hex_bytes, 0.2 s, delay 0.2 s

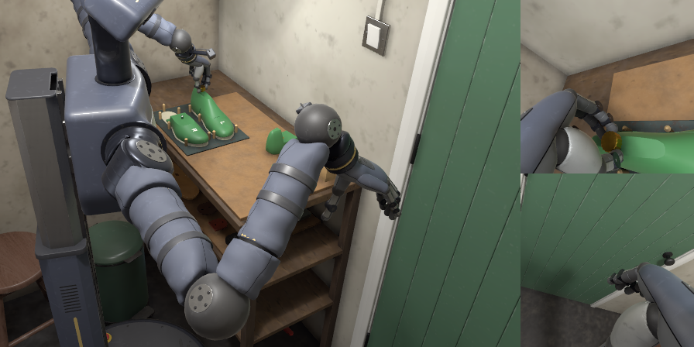R 207 604 768, 0 100 0, 96 0 27, 96, tips 15 -12 123, 21 106 124, 4 106 125, -13 107 122, -28 104 102. L -163 811 1682, 0 100 0, -42 0 -91, 19, tips 16 -29 124, 24 -64 125, 6 -63 125, -10 -40 60, -21 -41 55. Base. Camera 925, 3 57 82, 100 -5 0

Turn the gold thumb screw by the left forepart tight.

80080080080080080000080080080080080080080080080080080080080080080080680A80B7F2814A48F4F8027F180080080080080180D7FE8017F37EE8007FD7F1800800800
